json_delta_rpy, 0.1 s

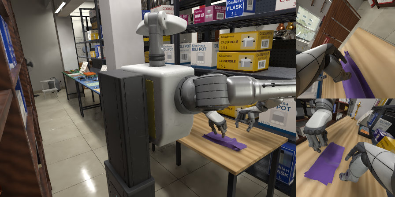R 619 -47 91, -28 2 -96, 5 100 0, 32, tips 13 18 134, 16 84 136, 7 47 80, -11 44 72. L 491 16 65, 31 -3 -95, 1 100 -2, 21, tips 14 -25 134, 17 -76 136, 7 -47 80, -11 -44 71. Base. Camera -377 -611 597, 51 81 -28, 84 -54 -6

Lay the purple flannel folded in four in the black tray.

{"right": {"position": {"x": 0.0, "y": -0.3, "z": 0.1}, "grip": 0.31}, "left": {"position": {"x": -0.3, "y": 0.6, "z": -2.8}}}
